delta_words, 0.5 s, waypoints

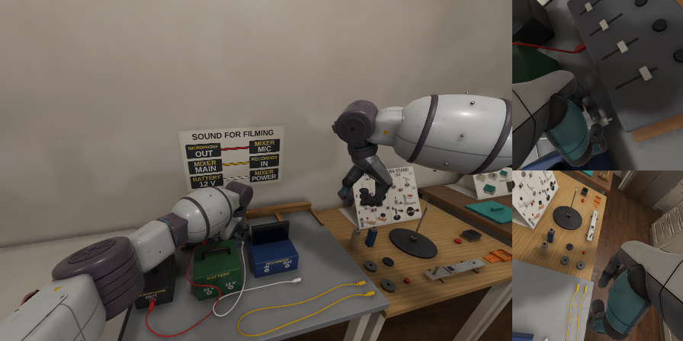R 292 331 491, -25 97 0, 97 25 -2, 12, tips 24 35 134, 26 81 135, 9 54 93. L -55 632 645, 49 86 12, 80 -50 33, 0, tips 25 -44 134, 29 -69 136, 9 -56 79. Base. Head -14 24. Camera 665, 0 41 91, 100 0 0

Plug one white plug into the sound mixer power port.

R right 0 open 1t500500500i500500500m500500500 L left 1 down 6 tipaway 2 tipleft 1t501485492i501516490m500500500
